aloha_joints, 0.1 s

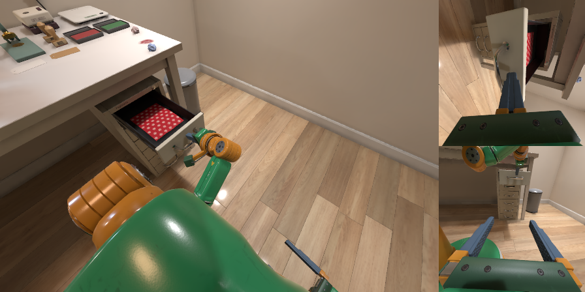R joints -23 31 -2 76 120 -83 57, 206 -102 482, 17 97 -14, 98 -18 -4, 80. L joints 3 -9 -1 121 -67 -97 -29, 313 347 584, 13 83 -54, -2 55 84, 0. Torso joints 471. Camera 107 44 1029, 44 35 -82, 62 -78 0
[0.046, -0.165, -0.010, 2.114, -1.162, -1.697, -0.506, 0.00, -0.407, 0.535, -0.028, 1.329, 2.087, -1.444, 0.995, 1.00, 0.471]

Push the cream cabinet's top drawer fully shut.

[0.055, -0.113, 0.076, 2.122, -1.077, -1.663, -0.543, 0.00, -0.407, 0.535, -0.028, 1.330, 2.087, -1.443, 0.996, 1.00, 0.471]
